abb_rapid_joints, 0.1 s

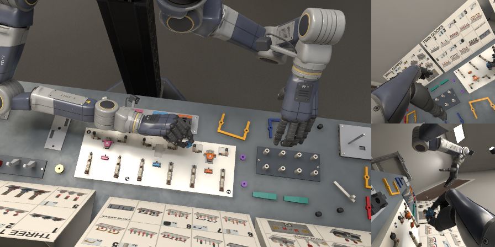R joints 11 47 -96 91 -79 -3 96, 343 260 111, 40 73 -55, -30 67 67, 7, tips 15 32 124, 15 62 125, 6 45 63, -10 42 56, -22 42 51. L joints 93 65 -29 106 77 -115 -9, 309 480 281, 0 0 -100, -100 0 0, 96, tips 15 12 123, 21 -106 124, 4 -106 125, -13 -107 122, -28 -104 102. Torso joints 595. Base. Camera 628 273 1006, -36 -2 -93, -12 99 2
T_ROB_R: MoveAbsJ [10.8,46.6,-96.1,91.3,-78.5,-2.7,95.5], vmax, fine, tool0;
T_ROB_R: g_MoveTo 6.5;
T_ROB_R: Set_thumb [14.9,32.0,123.9];
T_ROB_R: Set_index [15.3,61.9,125.2];
T_ROB_R: Set_middle [6.3,45.1,62.6];
T_ROB_R: Set_ring [-9.9,42.4,55.8];
T_ROB_R: Set_little [-21.9,42.0,50.9];
T_ROB_L: MoveAbsJ [92.6,64.6,-28.8,105.9,76.7,-115.3,-8.5], vmax, fine, tool0;
T_ROB_L: g_MoveTo 96.0;
T_ROB_L: Set_thumb [15.0,12.0,123.1];
T_ROB_L: Set_index [21.1,-105.6,124.2];
T_ROB_L: Set_middle [4.0,-106.2,125.3];
T_ROB_L: Set_ring [-12.5,-106.9,121.5];
T_ROB_L: Set_little [-28.1,-104.4,102.2];
Set_torso [595.4];
Set_base [0.0,0.0,0.0];

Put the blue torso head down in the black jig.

T_ROB_R: MoveAbsJ [8.7,58.5,-106.8,93.4,-65.9,-15.0,94.4], vmax, fine, tool0;
T_ROB_R: g_MoveTo 0.0;
T_ROB_R: Set_thumb [16.4,48.0,118.8];
T_ROB_R: Set_index [17.6,46.5,120.1];
T_ROB_R: Set_middle [6.2,44.3,63.1];
T_ROB_R: Set_ring [-10.4,41.9,56.4];
T_ROB_R: Set_little [-21.2,41.2,51.6];
T_ROB_L: MoveAbsJ [92.7,64.6,-28.7,106.0,76.7,-115.4,-8.5], vmax, fine, tool0;
Set_base [-0.2,0.0,0.0];
